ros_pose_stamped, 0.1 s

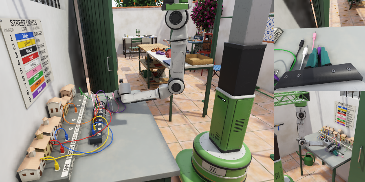R 670 -297 19, 22 -79 -57, -96 -27 -1, 16. Base. Camera 681 929 562, -12 -92 -38, -99 15 -3
pose: {position: {x: 0.6699, y: -0.2965, z: 0.0195}, orientation: {x: 0.706, y: -0.538, z: 0.370, w: 0.277}}
gripper: {position: 0.0156}
base: {forward: 0.0000, left: 0.0000, turn_left: 0.000}

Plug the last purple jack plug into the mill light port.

pose: {position: {x: 0.6700, y: -0.2965, z: 0.0195}, orientation: {x: 0.706, y: -0.537, z: 0.370, w: 0.277}}
gripper: {position: 0.0000}
base: {forward: 0.0002, left: 0.0002, turn_left: 0.000}
